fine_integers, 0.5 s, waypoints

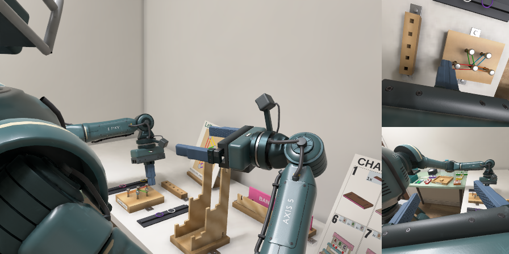R 391 -98 340, -32 95 -7, 94 32 9, 110. L 537 336 52, -1 -29 -96, -100 -1 1, 0. Base. Camera -9 -586 530, 59 77 -25, 80 -60 3
39088,-9824,34017,-9505,-14601,-10109,11000,53718,33557,5180,20701,-20500,2880,0,0,0,0

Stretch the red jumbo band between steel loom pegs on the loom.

39124,-9788,33994,-9509,-14600,-10104,11000,54007,33185,4604,21268,-20996,2226,0,2,2,0
